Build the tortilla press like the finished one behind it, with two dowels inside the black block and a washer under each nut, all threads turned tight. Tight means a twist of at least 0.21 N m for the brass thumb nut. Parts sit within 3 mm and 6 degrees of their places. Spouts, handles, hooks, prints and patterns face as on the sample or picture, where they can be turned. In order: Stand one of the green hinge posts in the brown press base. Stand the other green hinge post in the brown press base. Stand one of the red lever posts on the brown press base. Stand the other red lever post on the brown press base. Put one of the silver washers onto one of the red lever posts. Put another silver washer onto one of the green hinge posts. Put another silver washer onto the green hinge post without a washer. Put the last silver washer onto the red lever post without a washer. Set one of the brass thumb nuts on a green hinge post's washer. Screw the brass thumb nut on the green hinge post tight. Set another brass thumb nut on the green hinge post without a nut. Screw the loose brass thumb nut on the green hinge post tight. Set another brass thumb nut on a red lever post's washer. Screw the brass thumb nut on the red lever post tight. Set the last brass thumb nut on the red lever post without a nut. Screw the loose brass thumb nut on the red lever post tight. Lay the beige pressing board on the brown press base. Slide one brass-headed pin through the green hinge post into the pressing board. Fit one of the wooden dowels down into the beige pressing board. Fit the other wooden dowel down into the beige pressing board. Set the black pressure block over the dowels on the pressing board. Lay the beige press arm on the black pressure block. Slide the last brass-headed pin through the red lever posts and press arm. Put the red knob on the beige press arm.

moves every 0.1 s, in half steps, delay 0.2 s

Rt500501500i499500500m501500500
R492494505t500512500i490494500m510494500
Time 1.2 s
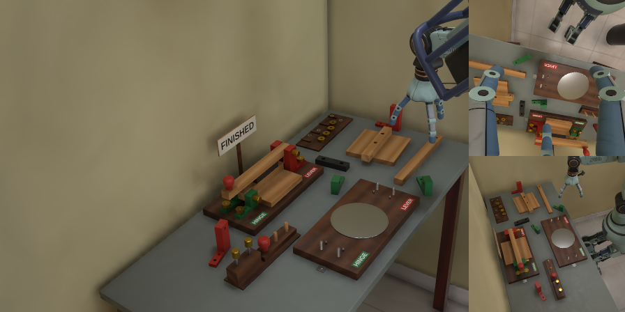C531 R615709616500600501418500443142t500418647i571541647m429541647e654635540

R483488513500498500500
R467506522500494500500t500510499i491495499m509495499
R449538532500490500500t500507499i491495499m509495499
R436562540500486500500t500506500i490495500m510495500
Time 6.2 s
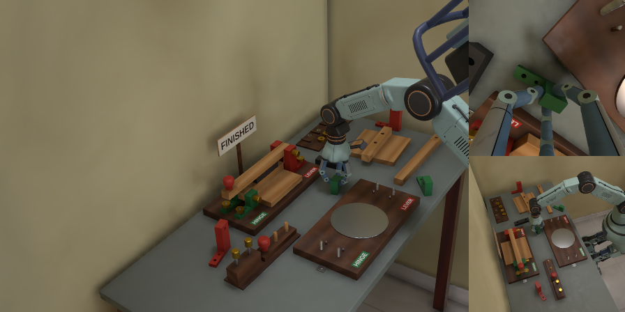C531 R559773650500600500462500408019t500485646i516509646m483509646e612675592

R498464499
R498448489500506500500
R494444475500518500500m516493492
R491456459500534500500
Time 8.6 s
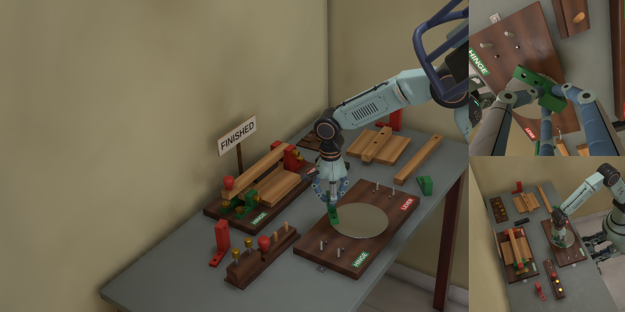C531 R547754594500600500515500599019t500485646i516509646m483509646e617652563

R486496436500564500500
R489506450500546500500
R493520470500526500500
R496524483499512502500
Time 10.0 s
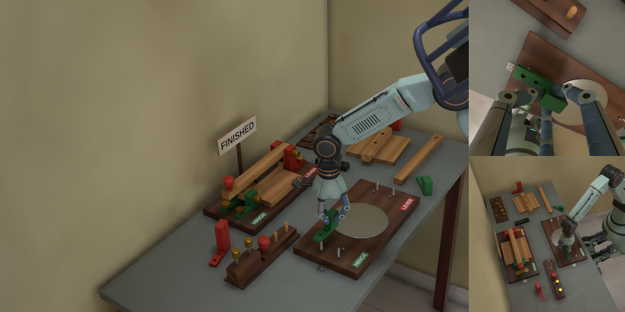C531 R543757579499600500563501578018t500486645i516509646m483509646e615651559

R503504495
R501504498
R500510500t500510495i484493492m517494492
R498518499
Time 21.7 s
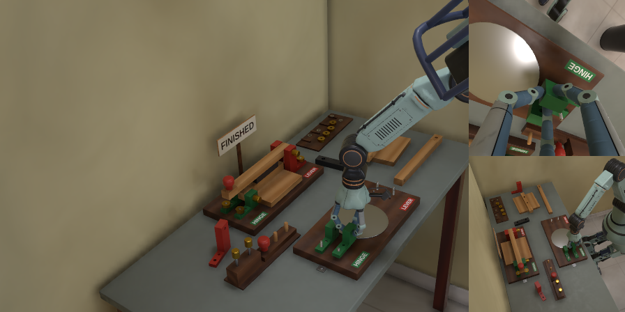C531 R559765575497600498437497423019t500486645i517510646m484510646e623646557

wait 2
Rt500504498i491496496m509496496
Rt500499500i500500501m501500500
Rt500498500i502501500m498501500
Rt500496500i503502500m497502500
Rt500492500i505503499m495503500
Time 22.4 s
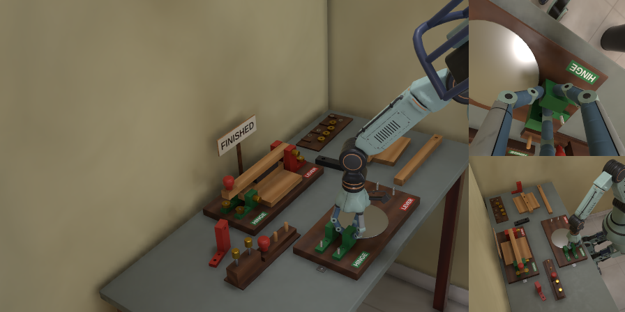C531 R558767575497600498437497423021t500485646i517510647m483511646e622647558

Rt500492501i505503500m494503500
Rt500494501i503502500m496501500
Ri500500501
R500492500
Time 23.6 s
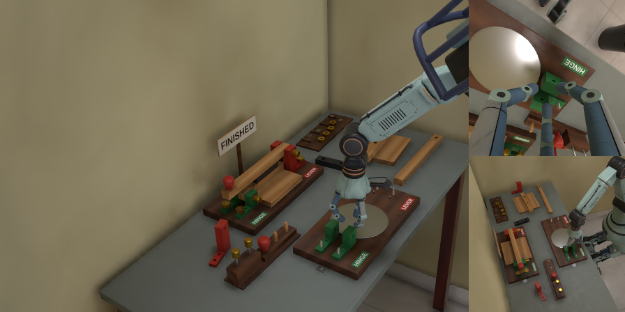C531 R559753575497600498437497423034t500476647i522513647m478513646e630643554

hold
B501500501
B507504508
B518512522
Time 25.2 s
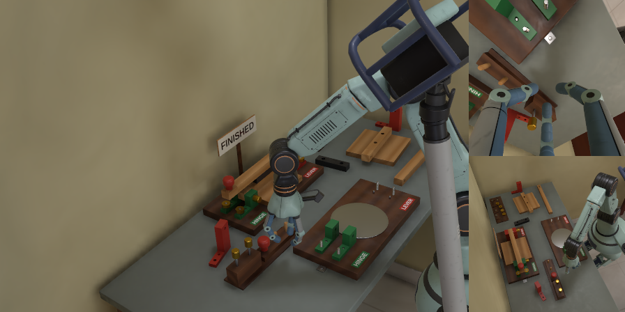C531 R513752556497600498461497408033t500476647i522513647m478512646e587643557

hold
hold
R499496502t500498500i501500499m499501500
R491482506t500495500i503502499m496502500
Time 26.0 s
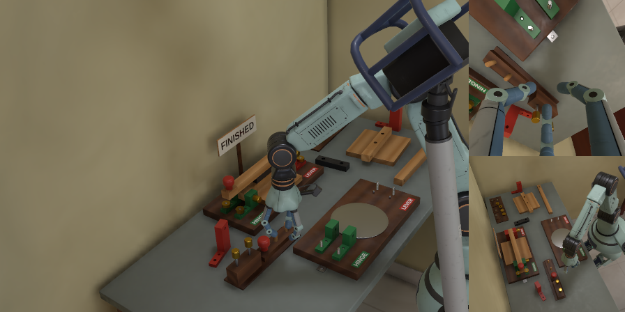C531 R508748559497600498461497408041t500471647i524514647m475514646e585644558

R405504560503504499500
R406502561503504499500
R411502557
R417504552502502501500
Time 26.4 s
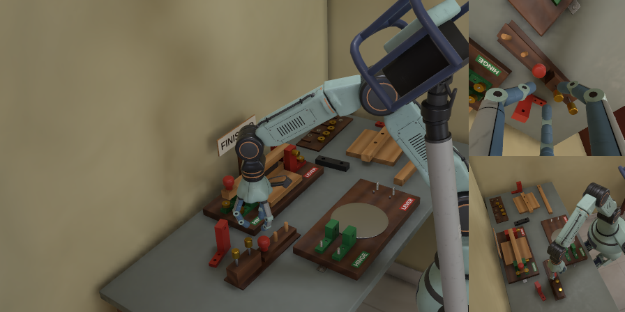C531 R488748572499600499458498409041t500471647i524514647m475514646e568654562

R428504546
R439506540502502501500
R449510532
R465520521502502501500
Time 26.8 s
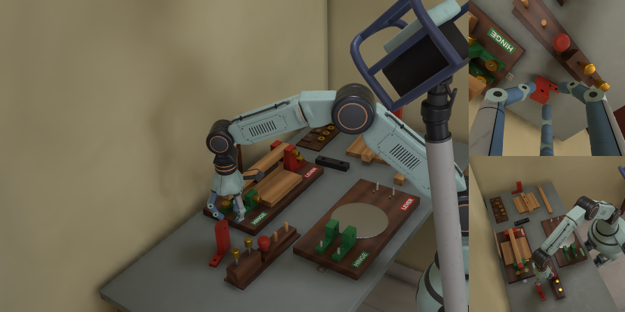C531 R472748582500600499457499410041t500471647i524514647m475515646e555668566

R483526513
R494520506
R497508501
hold
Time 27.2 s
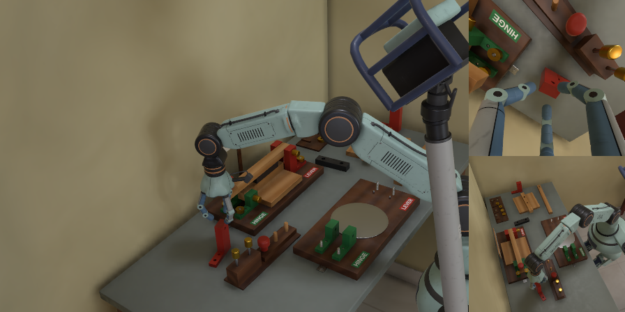C531 R467753585500600500456500410041t500471647i524514647m475515646e550674568

R501502498
hold
R500500500
hold
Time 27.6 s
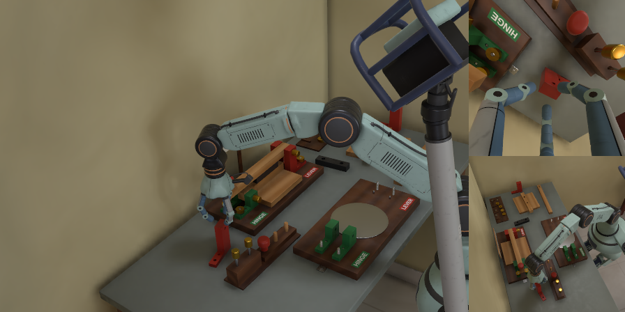C531 R466753585499600500456500410041t500471647i524514647m475515646e550674568

hold
R502512501
R503522499
R503526499
R500524500
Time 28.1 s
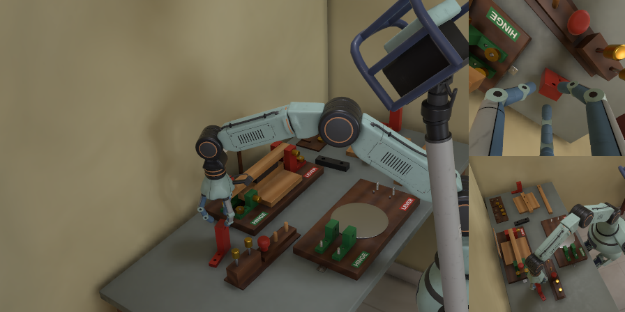C531 R467756585499600500456500410041t500471647i524514647m475515646e550675568

R500522500
R500516500
R499508502
hold
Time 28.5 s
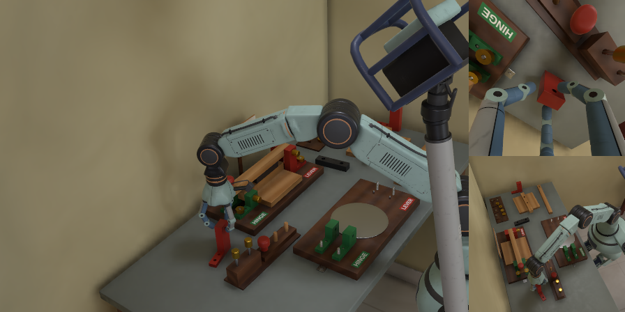C531 R467760585499600500456500410041t500471647i524514647m475515646e549676568

R500500500
hold
Rt500505500i496497500m504498500
hold
Rt500505500i495497500
Rt500505500i495498500m504498500
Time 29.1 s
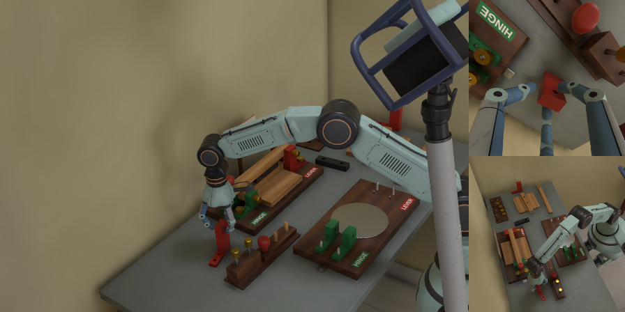C531 R467761585499600500456500410037t500474647i523513647m476514646e549676568

Rt500505500i495498500
Rt500505500i495497500m503498500
Rt500505500i495497500m504498500
Rt500505500i500500499m499500500
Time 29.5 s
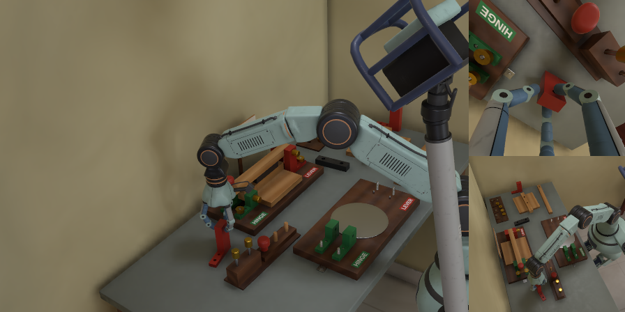C531 R467761585499600500456500410026t500480647i518510647m480512646e549676568

Rt500502499i496498498m502499499
Rt500505497i489494495m509495496
Rt500507496i486492493m513493494
hold
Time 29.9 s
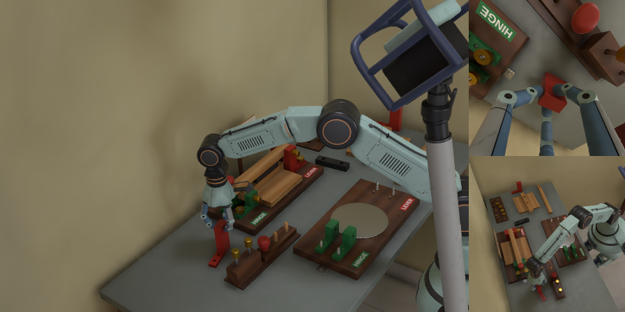C531 R467761585499600500456500410022t500484646i516509647m480511646e549676568

R500496500i488494494m511495495
R500476500
R503452499m511495495
R516434505500504500500t500507497m512495495
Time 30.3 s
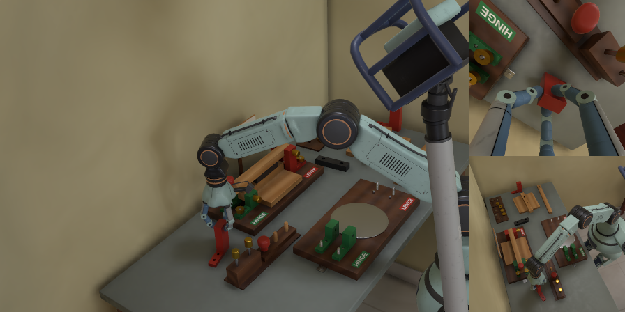C531 R467760585499600500456500410019t500484646i515508646m482510646e549675568

R533426512500512500500t500508496i486493493m513495494
R561442520500530500500t500510495i485492492m514494493
R584464528500548500500i483491491m516493492
R597482531500564500500t500510495
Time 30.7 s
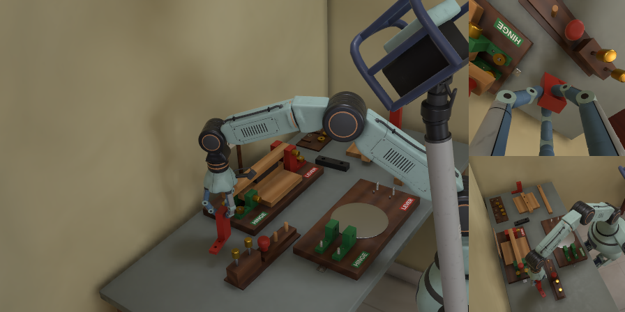C531 R472746587499600500450499414019t500484646i515508646m482510646e558665568

R600492533500576500500
R594496531499580497500
R588496530499580497500
R580496527500580500500
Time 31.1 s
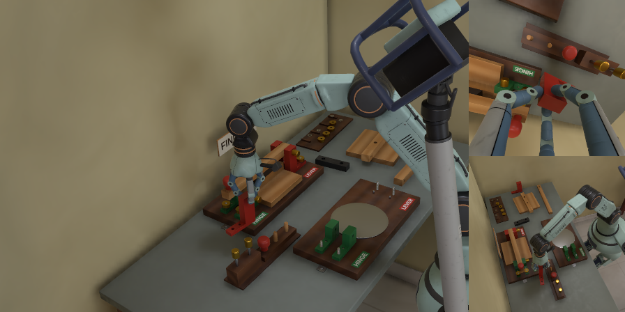C531 R493743594498600500414499450019t500485645i515508646m482510646e574652569

R577496525500580500500
R575498524498580499500
R572498525499578497500
R572496525501580498500
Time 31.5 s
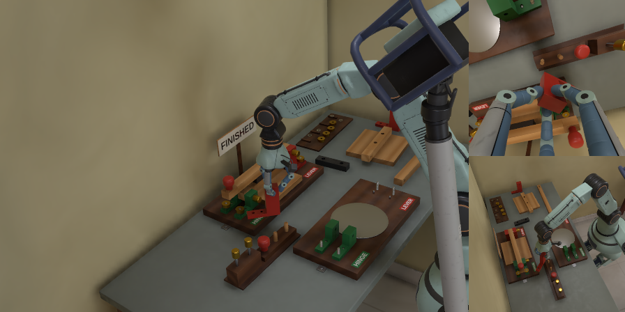C531 R511742600498600500400498509019t500485645i515508646m482510646e586645567

R570496523500580500500
R569498522500578500500
R570498523498580499500
R575496524499582497500
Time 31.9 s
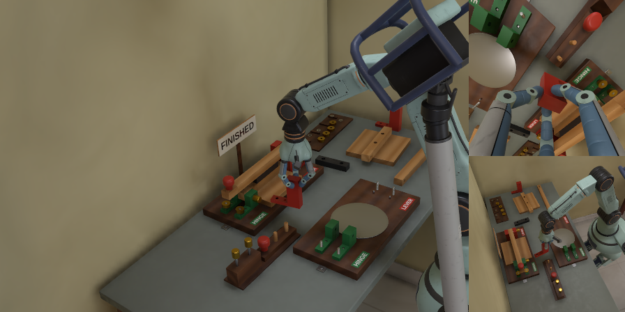C531 R527742606498600500424498565019t500485645i515508646m482510646e596641565

R575496524501578498500
R577498525500578500500
R580498527500580500500
R584496528501578498500
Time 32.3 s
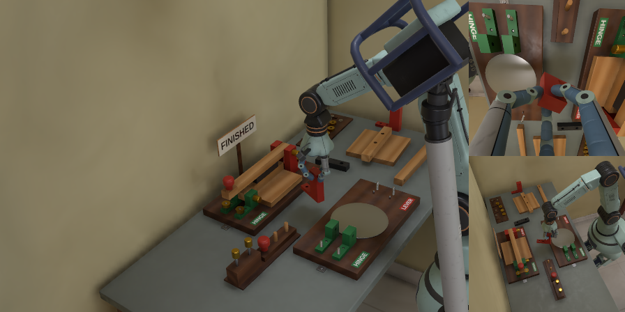C531 R543741611498600500475499597019t500485645i515508646m482510646e604638561

R589496528501578498500
R588496530501568498500
R586498529501558498500i483492491
R575500524500544500500
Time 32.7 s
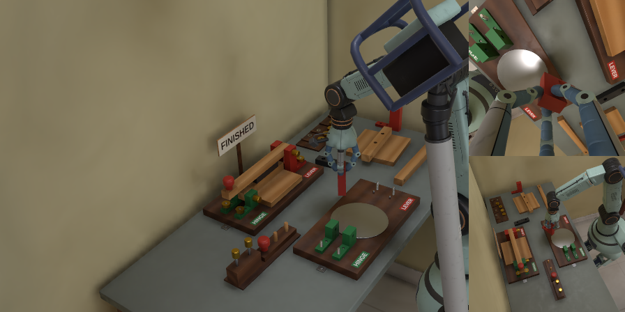C531 R562741618498600501534500594019t500485645i515508646m482510646e609636556

R563506521501532498500
R541516514499518497500
R521526508499508497500
R507520504
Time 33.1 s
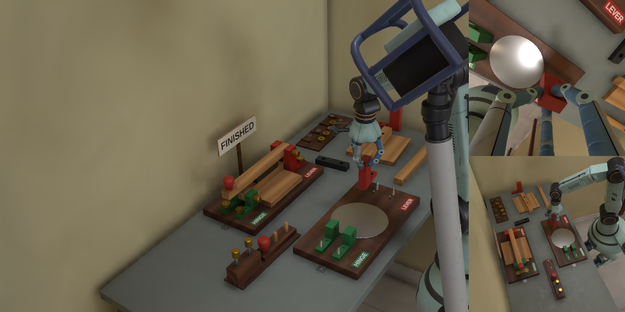C531 R578742623499600501561500579019t500485645i515508646m482510646e610636555

R502508501
R501502498
hold
hold
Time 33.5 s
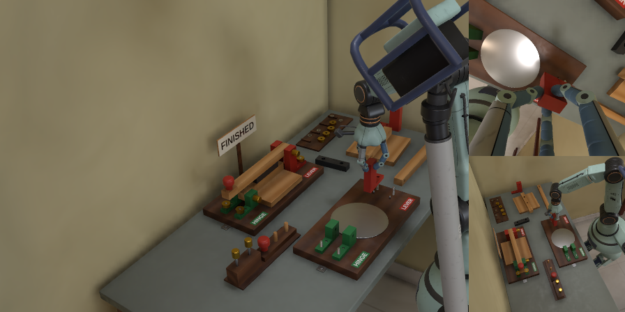C531 R579745624499600501563500578019t500485645i515508646m482510646e609636556

hold
hold
R497504501503506502500
R494506501506510502500
R496506500504506500500
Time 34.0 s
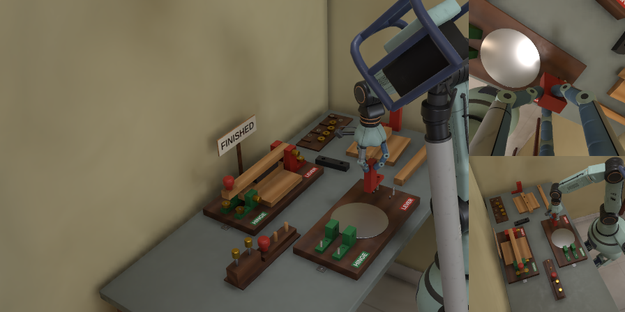C531 R579746624499600502564499577019t500485645i515508646m482510646e609636556

R498506499502502501500
R502510501
R502516501
R500520500
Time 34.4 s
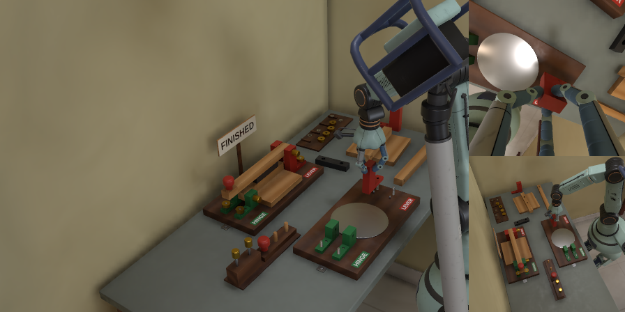C531 R579747624498600504566498575019t500485645i515508646m482510646e609636556

R500518500
R500518500
R500518500
R500520500
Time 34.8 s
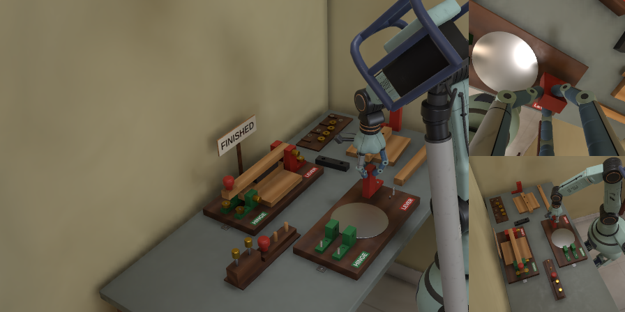C531 R579752624498600504566498575019t500485645i515508646m482510646e608637559

R500518500
R500510500t500509496i482493491m516493492
hold
hold
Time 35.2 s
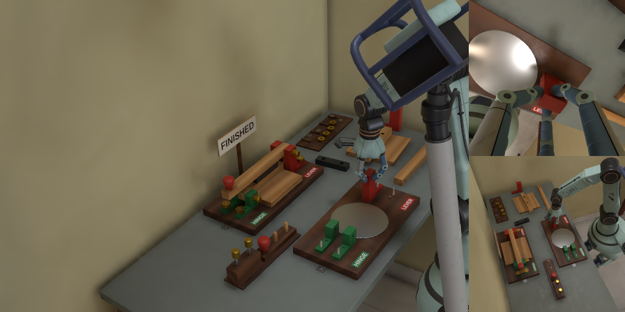C531 R579755624498600504566498575019t500485645i515508646m483510645e607637561

Rt500505498i491496496m508497497
Rt500500499i500499500m501500500
Rt500498500i502501500m498501500
Rt500496500i503502500m496502500
Rt500496500i503502500m496502500
hold
Rt500497500i503502500m500501500
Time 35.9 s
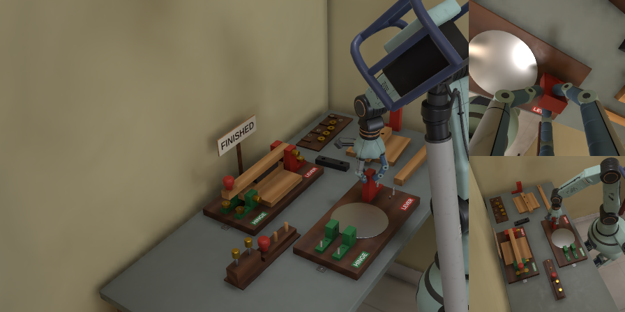C531 R579755624498600504566498575026t500481645i518510647m479512646e607638561

Rt500497501i503502500m501500501
R500492500t500497501
R500480500t500497501
R500464500
R500452500
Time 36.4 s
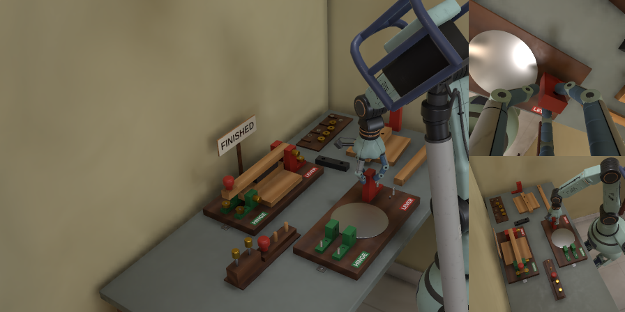C531 R579754624498600504566498575032t500477646i521512647m479512647e608637559

R500448500
R500452500m499500500
R500464500
hold
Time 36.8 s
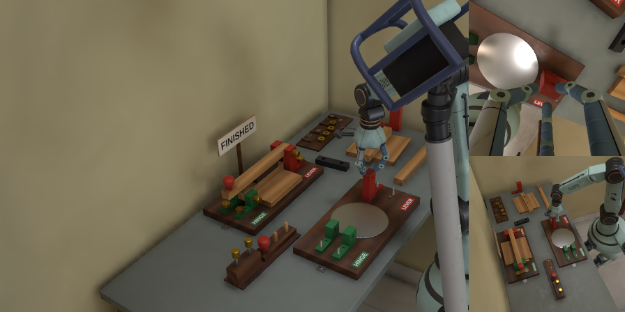C531 R579744624498600504566498575033t500475646i522512647m479512647e611636554

R500498500
hold
hold
B499499500
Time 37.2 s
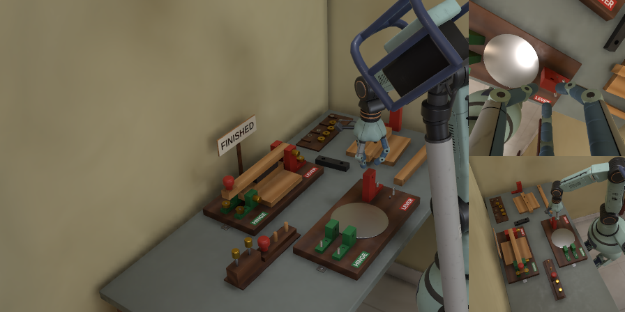C531 R579740624498600504566498575034t500475646i522512647m478512647e611636553

B499496502
B500493504
B500489505
B500485507
B499481509
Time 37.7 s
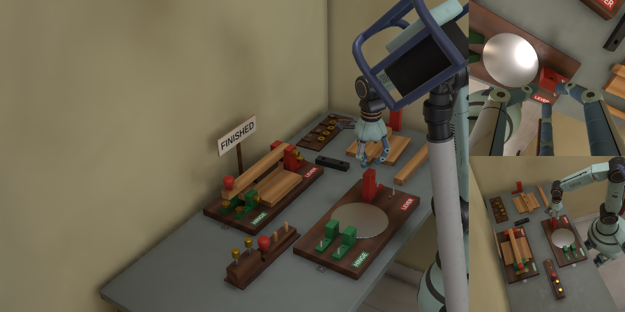C531 R580740625498600504566498575034t500475646i522512647m478512647e613636555

B499478511
B499476512
B499473514
R500500500 B499470515
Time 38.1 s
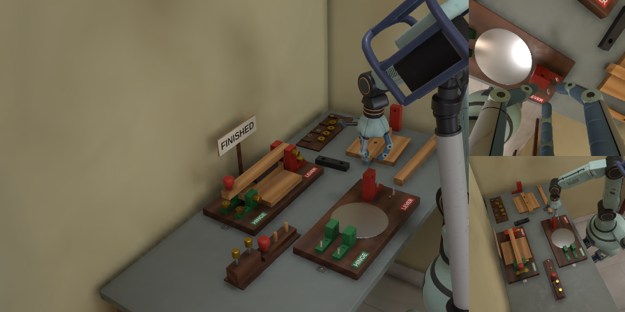C531 R583740631498600504563498577034t500475646i522512647m478512647e619636562

B499468516
B499466517
B499464518
B499463519
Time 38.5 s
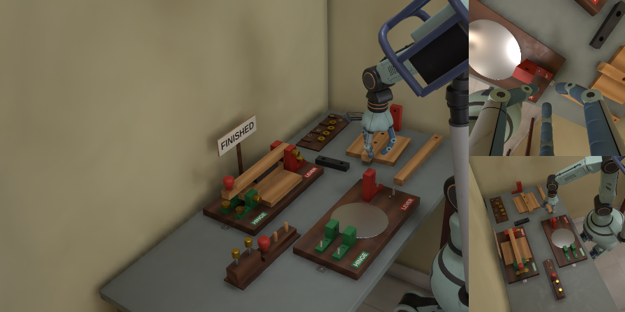C531 R588740639498600504560498580034t500475646i522512647m478512647e627636573

B499463519
B499463519
B499462519
B499463518
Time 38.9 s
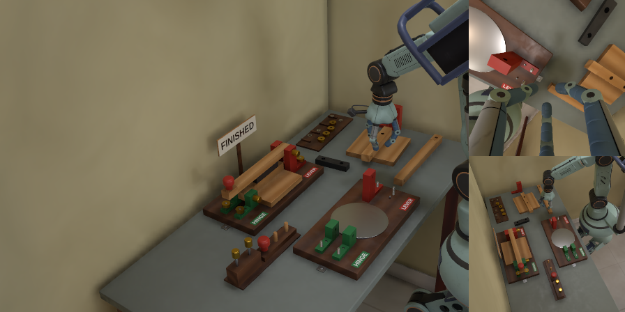C531 R593740650498600504555498584034t500475646i522512647m478512647e637636586

B499463518
B499464518
B499466517
B499468516
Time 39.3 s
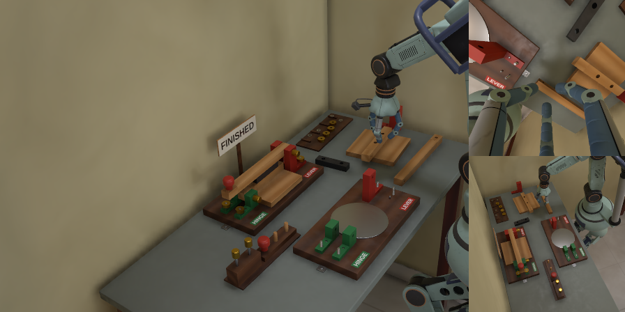C531 R598740662498600504550498587034t500475646i522512647m478512647e645636600

B499471515
B499473514
B499476512
B499479511
